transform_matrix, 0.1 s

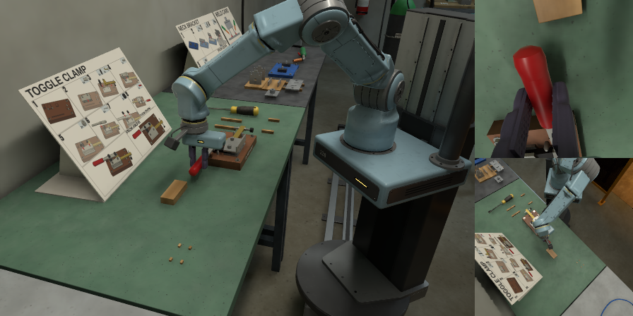R 605 -27 893, 5 7 -100, 78 -63 0, 21. Base. Camera 823 767 1363, -34 -80 -49, -92 39 1
matrix: 0.630 0.775 0.050 0.605 0.772 -0.632 0.066 -0.027 0.083 -0.003 -0.997 0.893; gripper: 0.021
base: 0.000 0.000 0.000

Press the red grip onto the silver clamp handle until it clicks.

matrix: 0.629 0.776 0.052 0.602 0.773 -0.631 0.067 -0.032 0.085 -0.001 -0.996 0.893; gripper: 0.000
